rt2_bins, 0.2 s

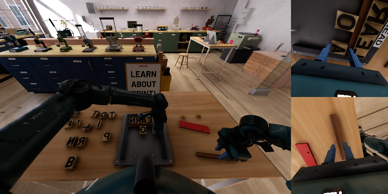R 289 -342 53, 0 0 -100, -99 12 0, 27. L 421 -61 40, 0 0 -100, 100 1 0, 55. Base. Head 0 40. Camera 114 0 534, 77 0 -64, 0 -100 0

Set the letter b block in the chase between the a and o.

0 128 128 128 128 128 128 193 129 128 132 128 128 128 127 128 128 128 128 128
